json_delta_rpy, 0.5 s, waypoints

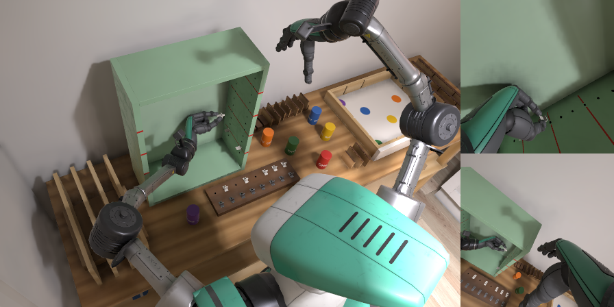R 467 -169 558, 0 0 -100, 100 0 0, 96, tips 15 -12 123, 21 106 124, 4 106 125, -13 107 122, -28 104 102. L 644 -81 208, 3 -100 0, -100 -3 8, 2, tips 17 -34 124, 16 -58 126, 6 -44 68, -10 -41 61, -22 -40 55. Base. Camera -32 327 1126, 47 -34 -81, -46 -88 10

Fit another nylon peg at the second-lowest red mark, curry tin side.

{"right": {"position": {"x": 0.2, "y": 0.0, "z": 0.0}}, "left": {"position": {"x": 3.4, "y": -21.2, "z": 0.0}, "rotation": {"roll": 0.3, "pitch": -0.2, "yaw": -0.6}, "grip": 0.00, "thumb": {"thumb_x": -1.0, "thumb_y": -4.0, "thumb_z": -1.0}, "index": {"index_x": 0.6, "index_y": 4.8, "index_z": -1.5}, "middle": {"middle_x": 0.0, "middle_y": 0.1, "middle_z": -0.2}, "ring": {"ring_x": -0.1, "ring_y": 0.1, "ring_z": 0.2}, "little": {"little_x": 0.3, "little_y": 0.0, "little_z": -0.2}}, "base": {"forward": 0.1, "left": 0.0, "turn_left": 0.0}}
